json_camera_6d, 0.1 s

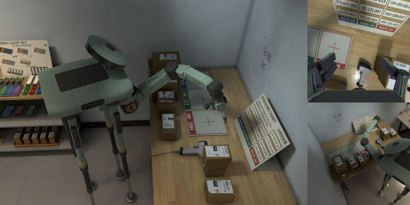R 405 75 1600, 31 64 70, 26 66 -71, 115. Base. Camera 1438, -1 -73 -69
{"arm": {"position": [0.405, 0.075, 1.600], "rotation": [0.915, -0.401, -0.038, 0.259, 0.656, -0.709], "gripper": 0.115}, "base": [0.000, 0.000, 0.000]}

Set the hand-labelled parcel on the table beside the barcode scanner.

{"arm": {"position": [0.404, 0.075, 1.600], "rotation": [0.915, -0.401, -0.037, 0.258, 0.656, -0.709], "gripper": 0.115}, "base": [0.007, 0.016, 0.113]}
